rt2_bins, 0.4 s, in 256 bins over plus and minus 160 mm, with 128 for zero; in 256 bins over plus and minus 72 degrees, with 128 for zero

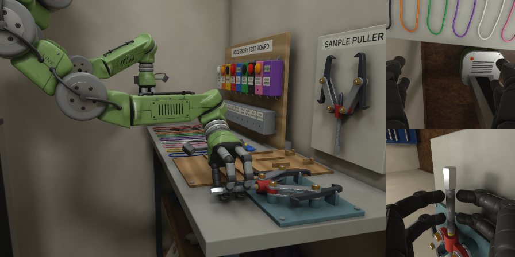R 457 -336 21, -5 -78 -62, 4 62 -79, 14, tips 18 -14 131, 18 15 131, -18 15 131, -18 -15 131. L 393 355 119, 0 0 -100, 0 -100 0, 126, tips 18 74 147, 18 -74 147, -18 -74 147, -18 74 147. Base. Camera 202 -838 259, 30 94 -18, 95 -31 -1

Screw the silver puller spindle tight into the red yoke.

0 128 129 126 154 126 127 255 128 135 124 128 118 121 128 117 121 128 139 121 128 128 128 128 128 128 0 128 128 128 128 128 128 128 128 128 128 128 128 128 128 128
